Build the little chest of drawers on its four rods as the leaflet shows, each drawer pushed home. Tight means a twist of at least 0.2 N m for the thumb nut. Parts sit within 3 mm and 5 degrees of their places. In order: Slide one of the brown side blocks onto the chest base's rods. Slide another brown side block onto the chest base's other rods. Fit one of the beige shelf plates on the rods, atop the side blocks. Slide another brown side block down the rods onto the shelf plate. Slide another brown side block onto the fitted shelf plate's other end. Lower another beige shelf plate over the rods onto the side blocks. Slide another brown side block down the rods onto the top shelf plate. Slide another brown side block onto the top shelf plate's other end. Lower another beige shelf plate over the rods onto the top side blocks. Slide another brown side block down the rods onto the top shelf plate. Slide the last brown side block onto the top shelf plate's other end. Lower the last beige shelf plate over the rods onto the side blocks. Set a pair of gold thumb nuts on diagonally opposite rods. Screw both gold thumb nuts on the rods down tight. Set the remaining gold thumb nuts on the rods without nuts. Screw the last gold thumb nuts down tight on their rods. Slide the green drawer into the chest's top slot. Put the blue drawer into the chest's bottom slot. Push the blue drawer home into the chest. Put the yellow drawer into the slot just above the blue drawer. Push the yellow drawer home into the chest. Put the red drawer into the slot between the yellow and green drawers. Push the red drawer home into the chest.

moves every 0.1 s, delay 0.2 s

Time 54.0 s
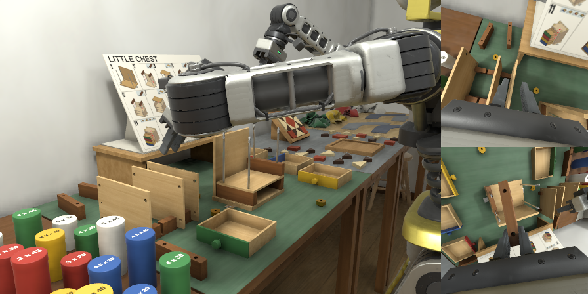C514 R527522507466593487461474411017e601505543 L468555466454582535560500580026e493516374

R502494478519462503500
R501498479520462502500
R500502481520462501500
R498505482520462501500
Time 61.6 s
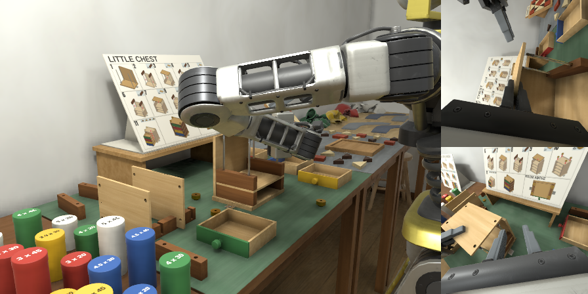C514 R539538531418558496494500600034e654503548 L528546494468500595500600500005e493517401

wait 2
L500501500501500500500
L500503501
L500504501
L500504500
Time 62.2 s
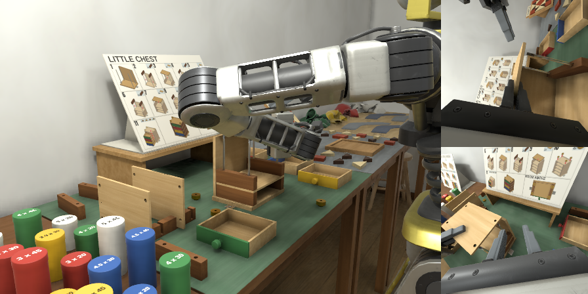C514 R539538531418558496494500600034e654503548 L528546494469499595500600501005e493517401

L500508500
L500514500
L500524500
L500532500
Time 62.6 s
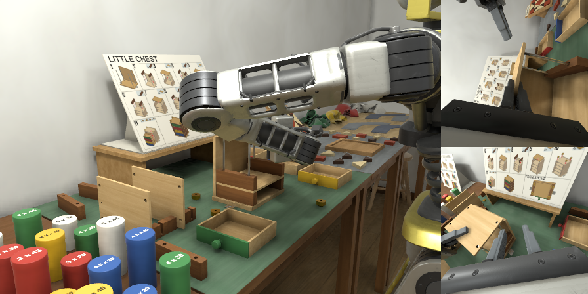C514 R539538531418558496494500600034e654503548 L528550494469500595500600501005e494520401

L500536499
L500537499
L500532500e507516505
L500525500e506511506
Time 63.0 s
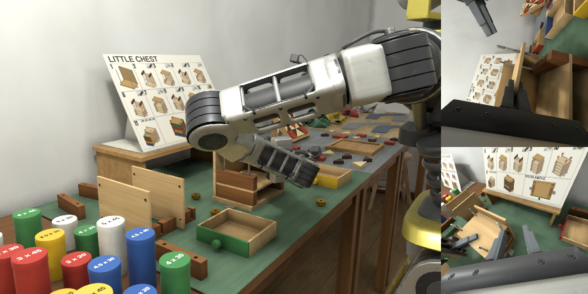C514 R539538531418558496494500600034e654503548 L528565494468499595500600501005e497529402

R500500500 L500515500
L500508500500500500515
L500503500
hold
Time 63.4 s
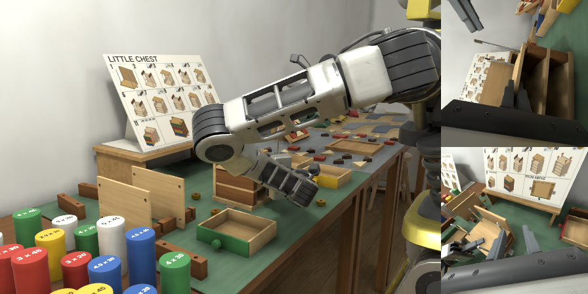C514 R539538531418558496494500600034e654503548 L528573494468499595500600501014e499533404

hold
hold
L500500500
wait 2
L502500495
L503500489
L506500480
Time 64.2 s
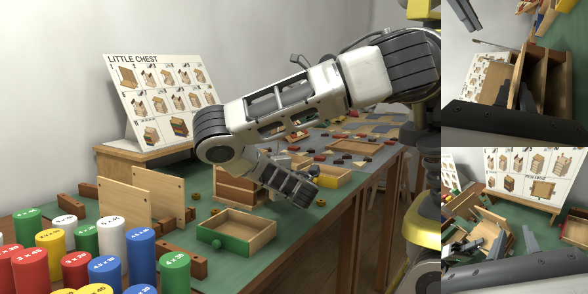C514 R539538531418558496494500600034e654503548 L528573494468499595500600501020e499533404

L508500472
L508501468499500500500
L505500467498498500524e499507470
L495500466495493499500
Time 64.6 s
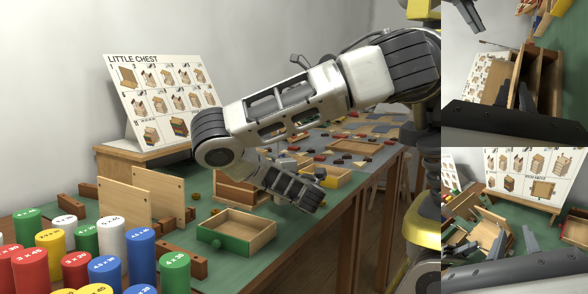C514 R539538530418558496494500600034e654503548 L531573482469500595500600500020e498534397

L484500465491488498500
L474500465488483496500
L466501464486478494500
L462505465487476492500
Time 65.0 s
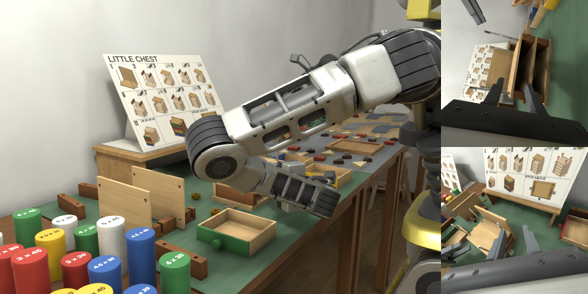C514 R539538530418558496494500600034e654503548 L527573469456510589503599490044e498534383

L459510466490475490500e500493481
L457511466493473488500e500492482
L455509466495472487500e500490481
L454505465498471485500
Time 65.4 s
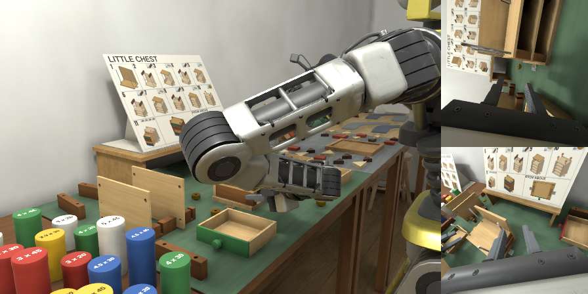C514 R539538531418558496494500600034e654503548 L510576453431533565524595478044e498531373

L453500465502470483500
L456493464505469481500
L459487464508470479500
L466483465512471478500
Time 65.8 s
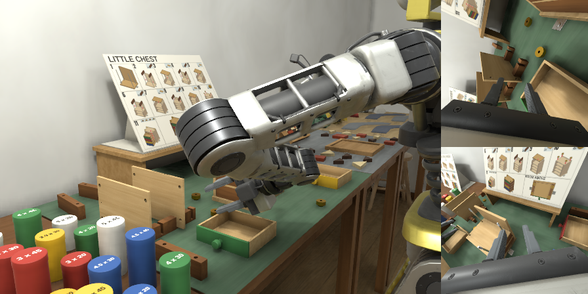C514 R539538531418558496494500600034e654503548 L490577437420552531553585495044e499523361

L473481467515471478500
L477482473518472477500
L478485481520474477500
L476489491521477478500
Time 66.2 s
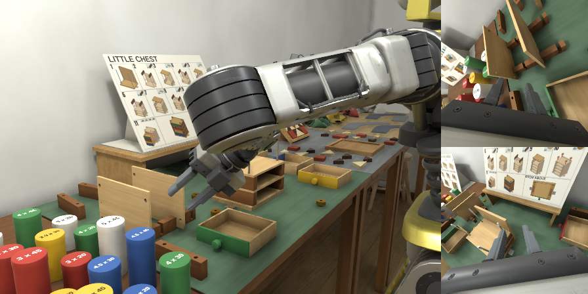C514 R539538531418558496494500600034e654503548 L475569421435575510571555545044e505511345

L474492498521480480500
L479495501517486485500
L486496502511491491500
L493498501506496496500
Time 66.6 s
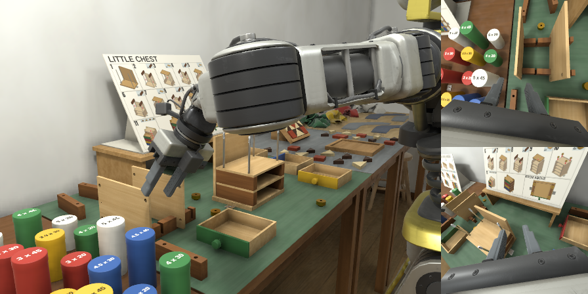C514 R539538531418558496494500600034e654503548 L465565418453587517564520575044e509508339

L498499501502499499500
hold
L501501500
B499500500
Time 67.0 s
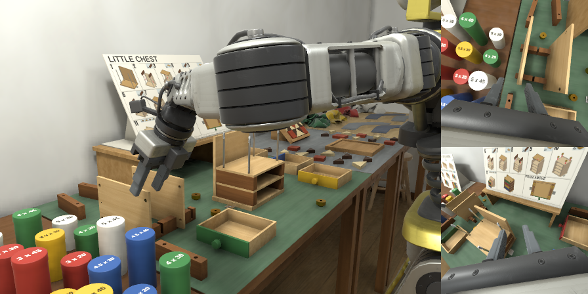C514 R539538530418558496494500600034e654503548 L463564419457588522560510579044e510507339

B491500500
B476500501
B461500502
B451500502
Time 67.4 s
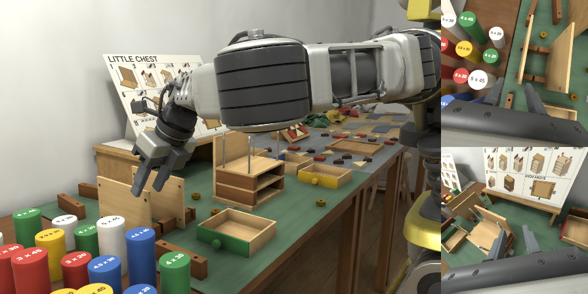C514 R540539529419558495494500600034e658503545 L465565417457588521560510579044e513508336

B448500501
B452500501
B461500501
B476500501
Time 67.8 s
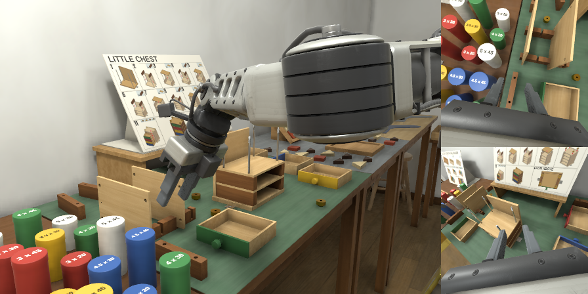C514 R557538516418558495494500600034e675503532 L482564403457588521560510579044e531507322

hold
hold
hold
hold
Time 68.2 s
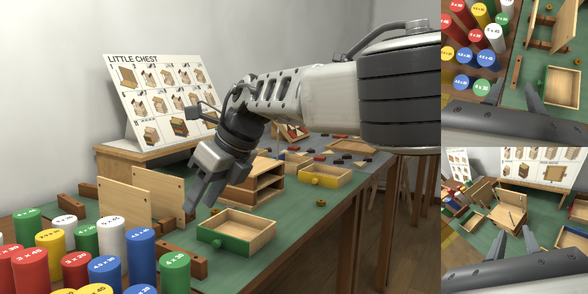C514 R564538510418558495494500600034e679503528 L489564398457588521560510580044e536507318

hold
hold
L500506501
L500512501
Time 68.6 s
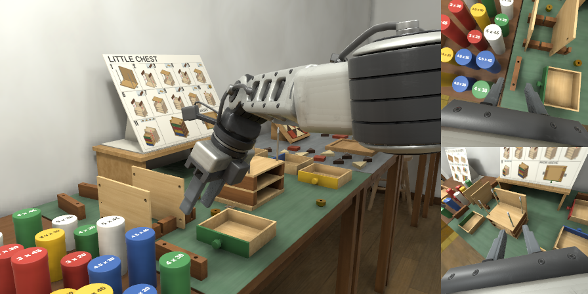C514 R564538510418558495494500600034e679503529 L489564398457588521560510580044e536507319

L500521501
L500527502500501500500
L500523502
L500515501
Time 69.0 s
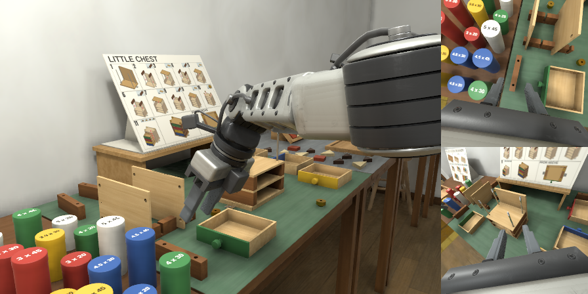C514 R564538510418558495494500600034e679503529 L489571398457588521560510579044e535509320

L501508500
hold
L500500500
hold
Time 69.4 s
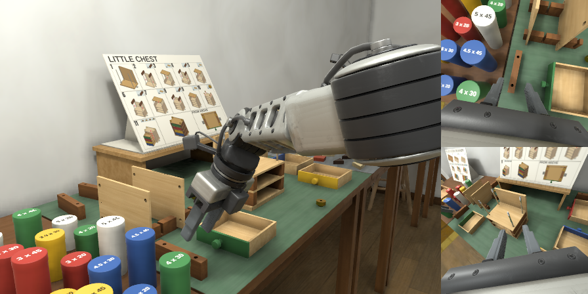C514 R564538510418558495494500600034e679503529 L489577399457588521560510579044e534510321

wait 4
L499500500
hold
hold
hold
L501506500
L501513500
L500523500
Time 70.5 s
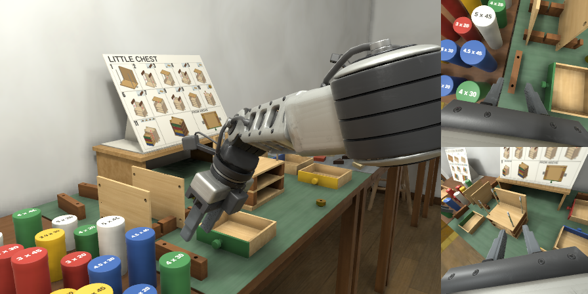C514 R564538510418558495494500600034e679503529 L489577399457588521560510579044e534511321

L500529501
L501529500
L501523500
L500515500
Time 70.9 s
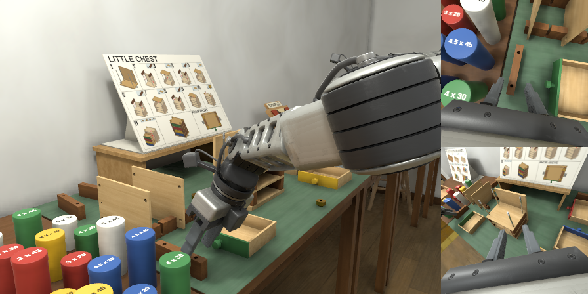C514 R564538510418558495494500600034e679503529 L489588399457588521560510579044e533514324

L500508500
L500504500
hold
hold
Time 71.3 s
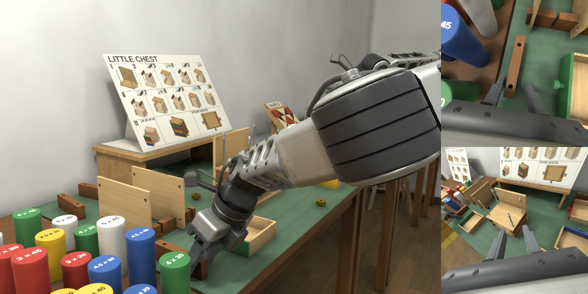C514 R564538510418558495494500600034e679503529 L489593399457588521560510579044e532516325

L500499499500500500460
L500499499500500500460
L500500500500500500465
hold
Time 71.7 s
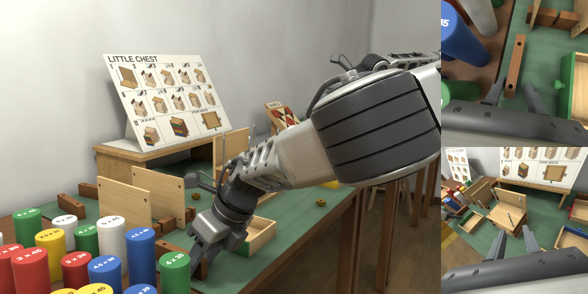C514 R564538510418558495494500600034e679503529 L489594399457588521560510579021e532515324

hold
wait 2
L500495501
L501488503
L503476509
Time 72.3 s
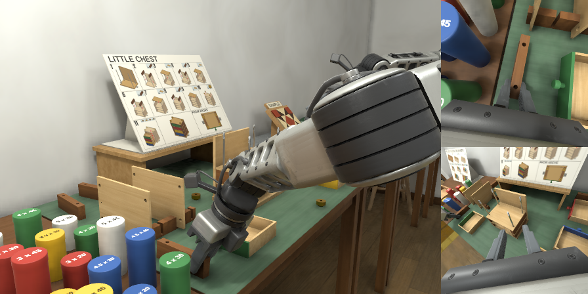C514 R564538510418558495494500600034e679503529 L489593399457588521560510579017e532515324

L507465517501500499500
L510457526
L512453532501500499500
L513452535e486492520
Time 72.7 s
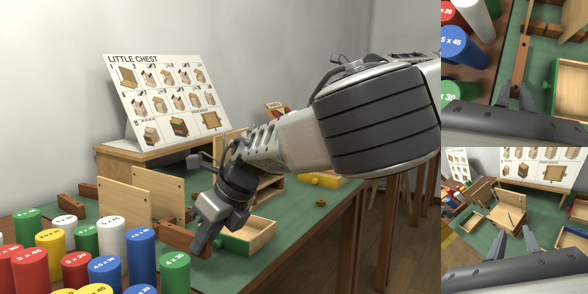C514 R564538510418558495494500600034e679503529 L491581404458588522560509579017e531513326

L514454536501500499500e484491528
L516459539501500499500e483492534
L517466544502500499500
L519474549
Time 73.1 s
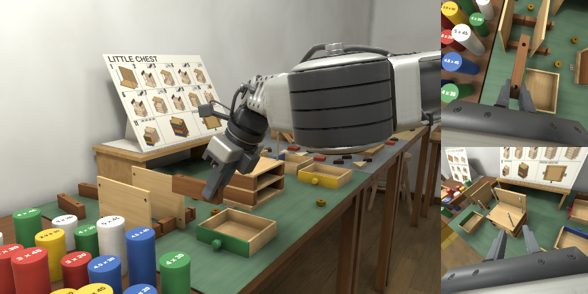C514 R564538510418558495494500600034e679503529 L497561420459588523560507579017e524510337

L521480553502500499500
L521482555502500499500
L521483555502500499500
L522483554502500499500
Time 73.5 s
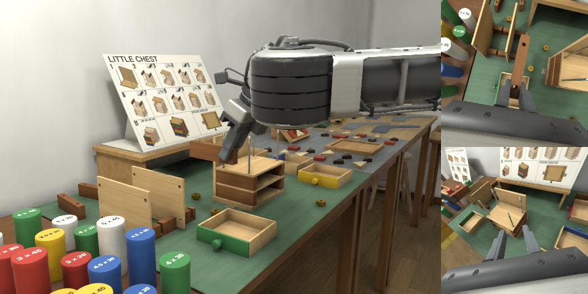C514 R564538510418558495494500600034e679503529 L505550442461588525561504579017e518508360

L522484553502500499500
L519490547502500499500
L515496538
L509501523502500500500
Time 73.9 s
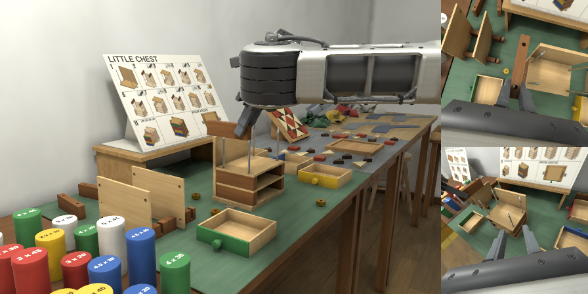C514 R564538510418558495494500600034e679503529 L514543466462589527560501580017e519506384

L504504510
L501504502
hold
L500500500
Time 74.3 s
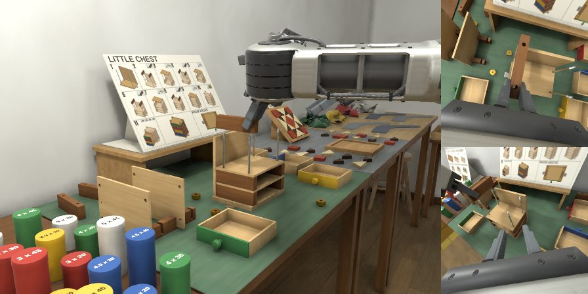C514 R564538510418558495494500600034e679503529 L517543475463588529560500580017e520506390

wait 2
L500501500
L500503500499499500500
L500504500
L500504500
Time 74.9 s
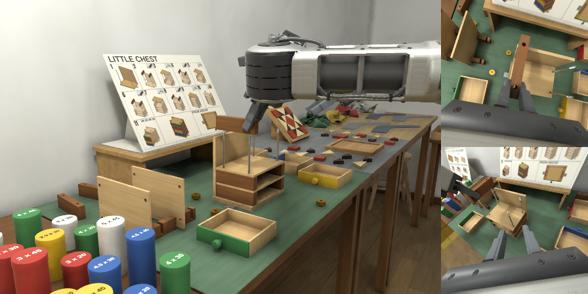C514 R564538510418558495494500600034e679503529 L517544475463588528560500580017e520506390

L500508499
L500513499e499502497
L500522500
L500529501
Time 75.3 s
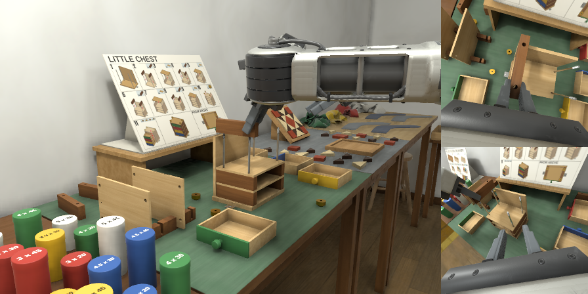C514 R564538510418558495494500600034e679503529 L518547475462589527560500580017e520507390

L500535500
L500535500
L500530500
L500524500
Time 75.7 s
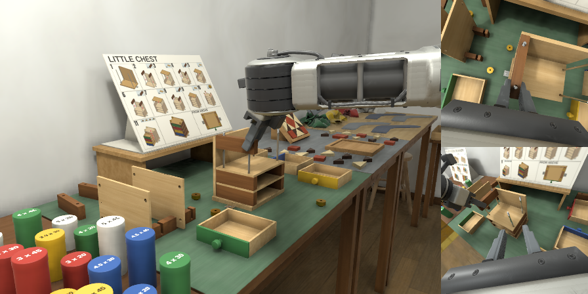C514 R564538510418558495494500600034e679503529 L517562475462589527559500580017e521514390

L500515500
L500507500500500500517
hold
hold
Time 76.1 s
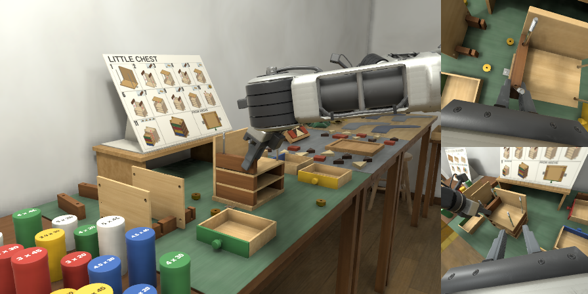C514 R564538510418558495494500600034e679503529 L517569475462588528560500580017e521518390

hold
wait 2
L503494498
L505486496
L507473494501500500500
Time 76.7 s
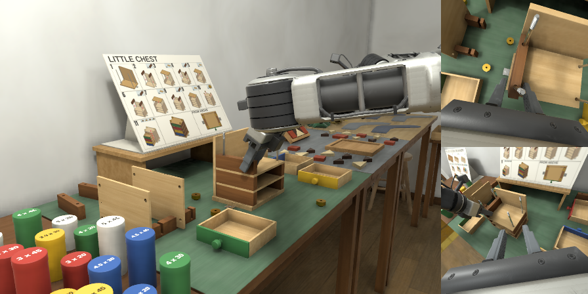C514 R564538510418558495494500600034e679503529 L518569475462589527560501580034e521517389

L507461493502499499510
L502451494504499497500
L495447496506498496500
L483455494508497495500
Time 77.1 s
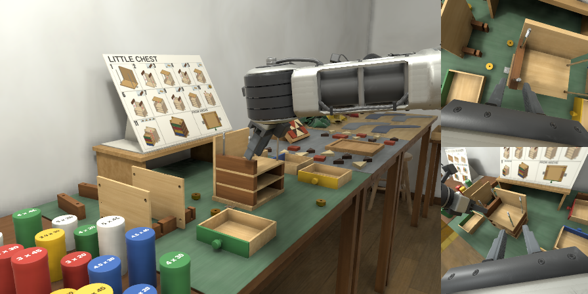C514 R564538510418558495494500600034e679503529 L520556472463588529559498581044e520511386

L472468492510497493500
L458487489512496492500
L449503486513496491500
L446513484512496492500
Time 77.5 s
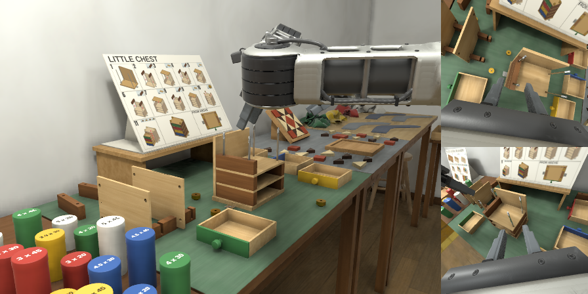C514 R564538510418558495494500600034e679503529 L511538469469586540555481582044e517508375

L445517483511496493500
L445517483510497494500e502511478
L445517483509497495500e502508486
L446518483509497495500
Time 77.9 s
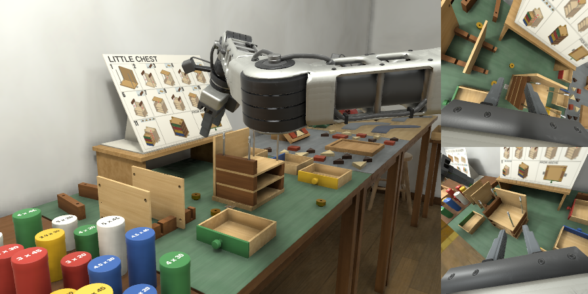C514 R564538510418558495494500600034e679503529 L487544461477581553546461580044e518514363

L449522484508497495500
L455529486506498497500
L464533489505498498500
L475529492503498498500
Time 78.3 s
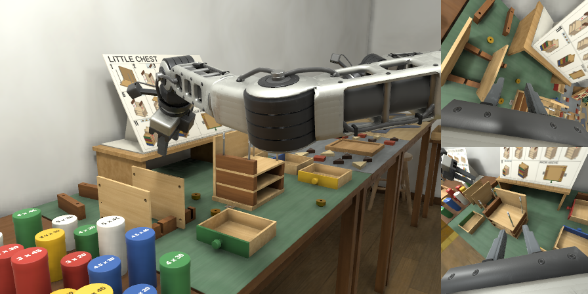C514 R564538510418558495494500600034e679503529 L464553454480575563540448575044e519520363

L485520496502499499500
L494510499
hold
hold
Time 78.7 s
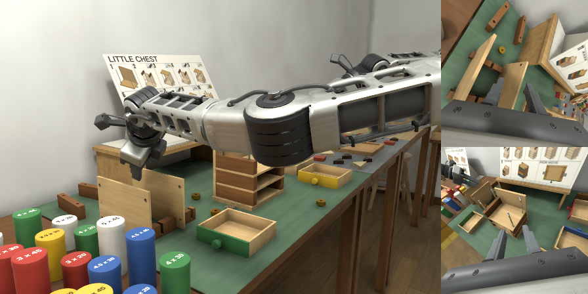C514 R564538510418558495494500600034e679503529 L454564450481573566537443574044e520524367

hold
hold
B504500500
B514500500
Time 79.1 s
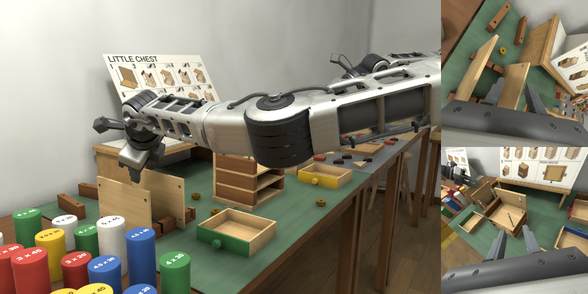C514 R564538510418558495494500600034e679503529 L454564450480573566537443574044e520524367

B528500500
B542500501
B552500501
B557500500
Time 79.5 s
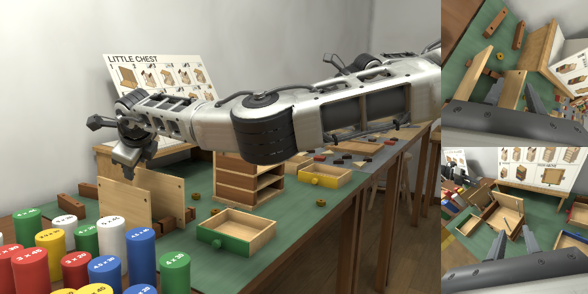C514 R555538517418557495494500600034e670503535 L446564457480573566537444574044e511524373

B558500500
B555500501
B548500501
B538500500
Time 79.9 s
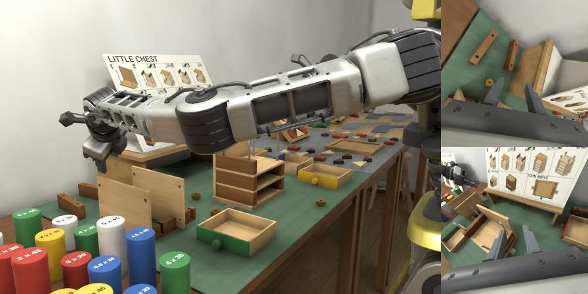C514 R532539534419558495493500600034e650503551 L423564473480573566537444574044e491524388

B525500500
B510500500
hold
hold
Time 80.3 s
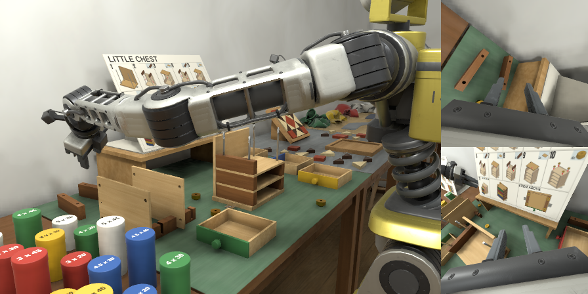C514 R525539539419558495493500600034e640503558 L415564479480573566537444574044e481524396

hold
hold
hold
hold
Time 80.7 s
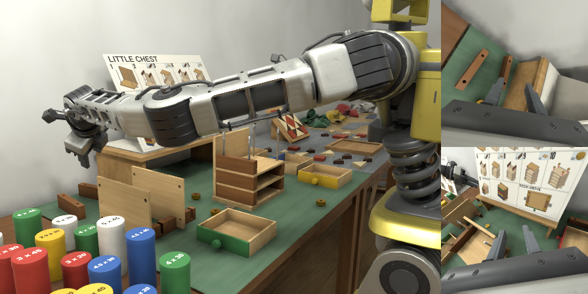C514 R525538539418558495493500600034e641503558 L416564479480573566537444574044e482524395

L500506500
L500513501
L500521501
L500525501
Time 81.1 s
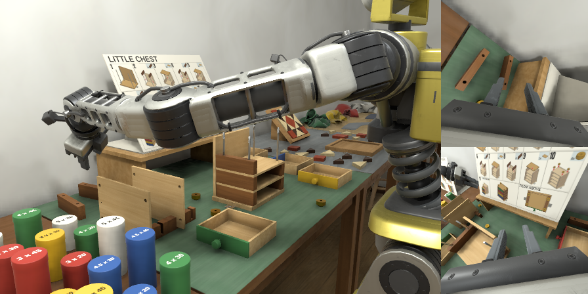C514 R525538539418558495493500600034e640503558 L416567479480573566537444574044e482525396

L500523501
L500515501
L500508500
L500502500
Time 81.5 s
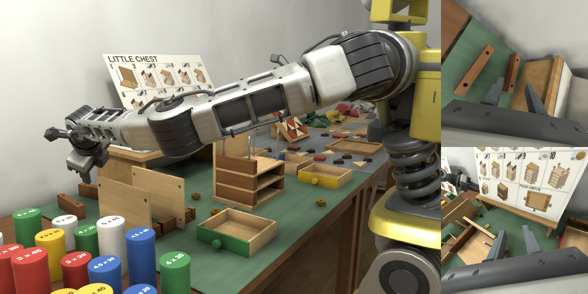C514 R525538539418558495493500600034e640503558 L416576479480573566537443574044e483529398

hold
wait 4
L501499499
hold
hold
